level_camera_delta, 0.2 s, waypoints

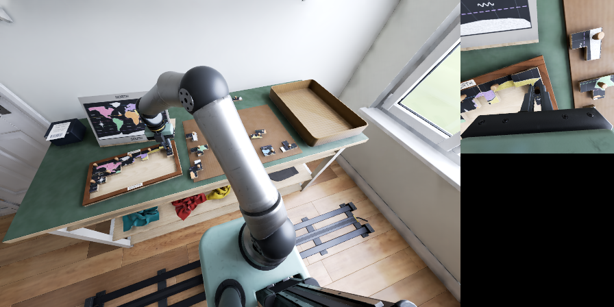R -306 578 475, 0 100 0, 99 0 15, 11. Base. Camera 630, 0 80 60, 100 0 0

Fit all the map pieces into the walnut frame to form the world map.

R500502500500499500490 B500500500
